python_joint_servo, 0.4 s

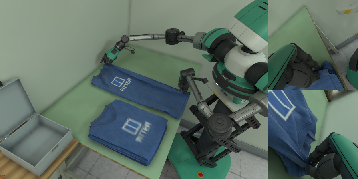R joints 72 65 -70 48 118 -45 -86, 613 -578 58, 31 -28 -91, 73 68 4, 2, tips 15 28 123, 21 46 124, 4 44 124, -12 47 121, -28 88 109. L joints 66 6 -84 109 81 -71 -34, 201 -173 56, 0 0 -100, 66 75 0, 1, tips 15 -35 125, 23 -53 126, 2 -51 126, -12 -47 121, -27 -61 109. Torso joints 232. Base. Camera 856 574 792, -29 -72 -63, -95 32 8
right.servo_j([1.259, 1.134, -1.216, 0.837, 2.058, -0.790, -1.502])
right.gripper.move(0.002)
right.move_thumb(0.015, 0.028, 0.123)
right.move_index(0.021, 0.046, 0.124)
right.move_middle(0.004, 0.044, 0.124)
right.move_ring(-0.012, 0.047, 0.121)
right.move_little(-0.028, 0.088, 0.109)
left.servo_j([1.154, 0.099, -1.461, 1.896, 1.412, -1.236, -0.601])
left.gripper.move(0.001)
left.move_thumb(0.015, -0.035, 0.125)
left.move_index(0.023, -0.053, 0.126)
left.move_middle(0.002, -0.051, 0.126)
left.move_ring(-0.012, -0.047, 0.121)
left.move_little(-0.027, -0.061, 0.109)
torso.move(0.232)
base.move(0.000, 0.000, 0.000)

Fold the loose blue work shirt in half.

right.servo_j([1.200, 1.114, -1.179, 0.760, 2.117, -0.811, -1.610])
right.gripper.move(0.000)
right.move_thumb(0.016, 0.036, 0.121)
right.move_index(0.020, 0.040, 0.122)
right.move_middle(0.005, 0.043, 0.123)
right.move_ring(-0.012, 0.047, 0.122)
right.move_little(-0.027, 0.090, 0.109)
left.servo_j([1.118, 0.053, -1.513, 1.845, 1.366, -1.199, -0.616])
left.gripper.move(0.000)
left.move_thumb(0.019, -0.065, 0.111)
left.move_index(0.020, -0.035, 0.118)
left.move_middle(0.004, -0.042, 0.121)
left.move_ring(-0.013, -0.048, 0.122)
left.move_little(-0.027, -0.060, 0.108)
